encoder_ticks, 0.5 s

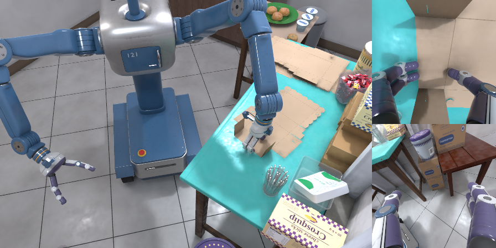R joints 133 52 102 60 -34 -41, 588 -301 678, 59 65 -48, 63 -74 -24, 126, tips 0 -75 146, 12 74 147, -12 74 147. L joints 140 27 89 -27 -50 -59, 557 388 706, 0 1 -100, -52 85 1, 52, tips 0 34 134, 12 -35 136, -12 -35 136. Torso joints 467. Camera 1124 27 1618, -61 9 -78, 17 98 -2
3566,2642,3205,2730,1657,1584,126,0,-75,146,12,74,147,-12,74,147,3638,2353,3060,1739,1482,1382,52,0,34,134,12,-35,136,-12,-35,136,467

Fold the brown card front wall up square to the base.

3567,2639,3207,2733,1659,1584,126,0,-75,146,12,74,147,-12,74,147,3634,2369,3066,1734,1496,1375,33,0,30,132,12,-30,135,-12,-30,135,466
